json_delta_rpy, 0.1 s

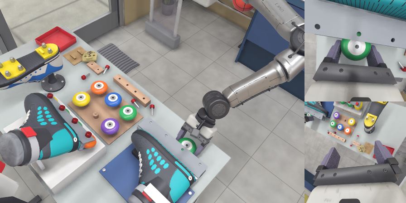R 485 -192 392, 54 43 -72, 56 -82 -7, 94. L 556 468 64, 57 -1 -82, -1 -100 0, 69. Camera 988 645 865, -47 -39 -79, -69 72 6

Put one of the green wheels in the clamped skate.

{"left": {"position": {"x": 2.8, "y": 0.2, "z": 0.0}, "grip": 0.63}}
